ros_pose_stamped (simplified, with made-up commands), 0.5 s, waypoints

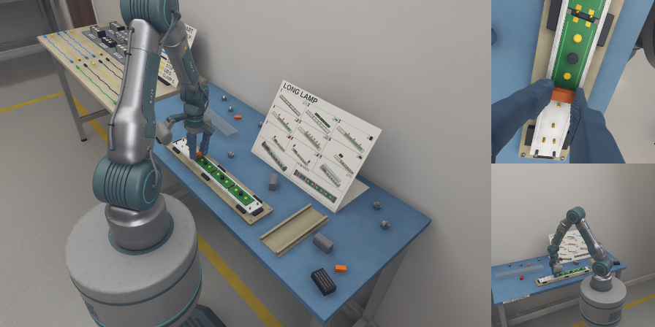R 371 227 45, -11 0 -99, -99 7 11, 29. Base. Camera -191 -643 853, 53 56 -64, 73 -68 1
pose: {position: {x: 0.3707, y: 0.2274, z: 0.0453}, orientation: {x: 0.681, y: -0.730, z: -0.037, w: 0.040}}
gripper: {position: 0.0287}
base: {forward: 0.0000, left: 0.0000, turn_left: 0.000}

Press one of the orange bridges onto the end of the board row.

pose: {position: {x: 0.3699, y: 0.2276, z: 0.0394}, orientation: {x: 0.681, y: -0.730, z: -0.038, w: 0.041}}
gripper: {position: 0.0000}
